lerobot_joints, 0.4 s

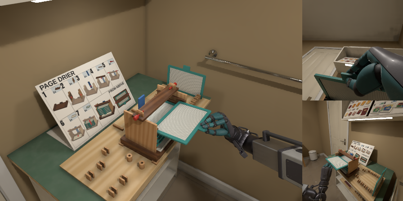R joints 31 62 105 -52 102 66, 602 -103 159, 60 80 3, 1 -4 100, 0, tips 15 38 121, 23 54 121, 7 54 123, -8 28 64, -17 31 56. Torso joints 661. Base. Camera 351 481 695, 54 -61 -57, -74 -67 2
{"j1.pos": 31.1, "j2.pos": 62.5, "j3.pos": 104.7, "j4.pos": -52.4, "j5.pos": 101.7, "j6.pos": 66.3, "grip.pos": 0, "thumb_x.pos": 14.9, "thumb_y.pos": 38.4, "thumb_z.pos": 121.4, "index_x.pos": 23.3, "index_y.pos": 53.9, "index_z.pos": 120.9, "middle_x.pos": 7.2, "middle_y.pos": 53.7, "middle_z.pos": 122.6, "ring_x.pos": -8.2, "ring_y.pos": 28.5, "ring_z.pos": 64.3, "little_x.pos": -17.1, "little_y.pos": 31.1, "little_z.pos": 56.2, "t1.pos": 661.1, "forward.pos": 0.0, "left.pos": 0.0, "turn_left.pos": 0.0}

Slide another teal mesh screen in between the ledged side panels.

{"j1.pos": 27.6, "j2.pos": 64.3, "j3.pos": 148.4, "j4.pos": -50.9, "j5.pos": 98.3, "j6.pos": 66.4, "grip.pos": 0, "thumb_x.pos": 17.7, "thumb_y.pos": 62.3, "thumb_z.pos": 109.5, "index_x.pos": 21.1, "index_y.pos": 43.9, "index_z.pos": 116.9, "middle_x.pos": 5.5, "middle_y.pos": 43.3, "middle_z.pos": 117.4, "ring_x.pos": -8.5, "ring_y.pos": 28.4, "ring_z.pos": 63.1, "little_x.pos": -16.5, "little_y.pos": 31.3, "little_z.pos": 56.8, "t1.pos": 661.2, "forward.pos": -0.1, "left.pos": 0.0, "turn_left.pos": 0.0}
